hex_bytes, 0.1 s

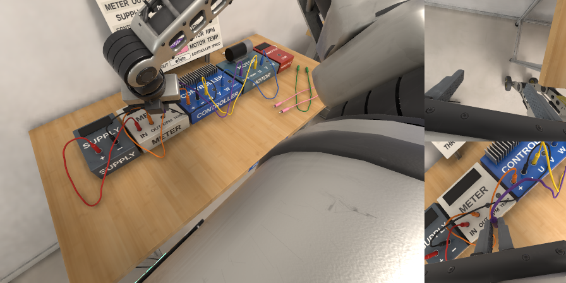R -133 323 346, -8 88 47, 99 0 16, 11. L -487 263 -177, -11 98 17, 83 0 56, 110. Base. Head -43 54. Camera 479, 0 81 58, 100 0 0

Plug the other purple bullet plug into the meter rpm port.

85980680884A8C279EFFF800800800800800800000800800800800800
